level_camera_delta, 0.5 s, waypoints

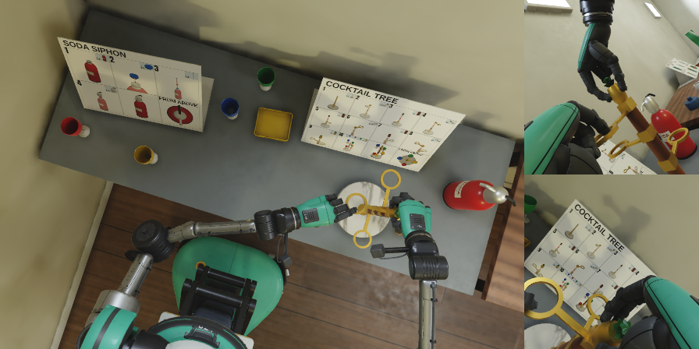R 350 1053 -37, 0 100 1, 12 -1 99, 22, tips 15 28 124, 24 63 124, 7 67 125, -10 43 56, -22 42 51. L 226 1122 -36, 69 71 15, -69 71 -16, 40, tips 15 -9 124, 15 -85 125, 7 -44 74, -10 -40 66, -21 -39 59. Base. Camera 1414, 1 100 6, 100 -1 0

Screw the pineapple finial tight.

R502499500500532500478t512535485i497487495m498481492r500500500l501499501 L499500498500500500497t500500500i501505500m500501499r500500499l500500500 B500500500
